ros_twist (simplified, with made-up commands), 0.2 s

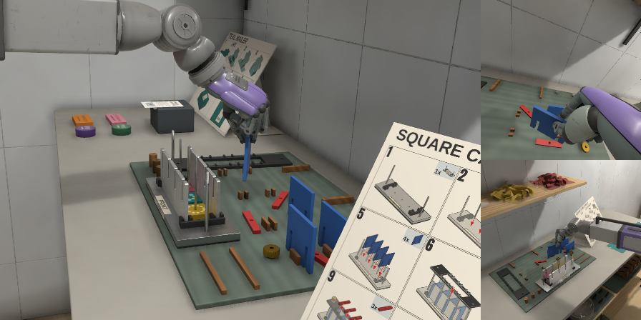R 792 54 972, 16 25 -96, 86 -51 1, 0, tips 16 45 122, 16 60 122, 7 37 78, -8 29 64, -17 30 57. Base. Camera 373 -748 1229, 43 84 -32, 90 -44 4

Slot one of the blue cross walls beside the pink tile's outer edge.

twist: {linear: {x: -0.045, y: 0.093, z: 0.086}, angular: {x: 0.01, y: 0.01, z: -0.67}}
gripper: {position: 0.000}
thumb: {thumb_x: 0.000, thumb_y: 0.000, thumb_z: 0.000}
index: {index_x: 0.000, index_y: 0.000, index_z: 0.000}
middle: {middle_x: -0.003, middle_y: -0.001, middle_z: -0.008}
ring: {ring_x: 0.000, ring_y: 0.000, ring_z: 0.000}
little: {little_x: 0.000, little_y: 0.000, little_z: 0.000}
cmd_vel: {linear: {x: 0.000, y: 0.000}, angular: {z: 0.00}}
